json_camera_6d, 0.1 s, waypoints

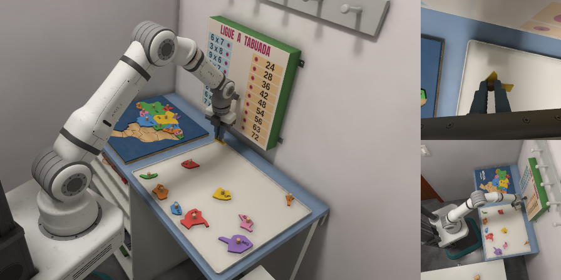R 35 -17 1323, -3 76 65, 82 39 -41, 10. Camera 1580, 10 -82 -57
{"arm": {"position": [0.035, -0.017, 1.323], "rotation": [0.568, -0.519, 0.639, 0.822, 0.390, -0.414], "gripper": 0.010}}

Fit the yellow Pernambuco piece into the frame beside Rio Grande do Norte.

{"arm": {"position": [-0.004, -0.032, 1.337], "rotation": [-0.119, -0.670, 0.733, 0.986, 0.007, 0.167], "gripper": 0.000}}
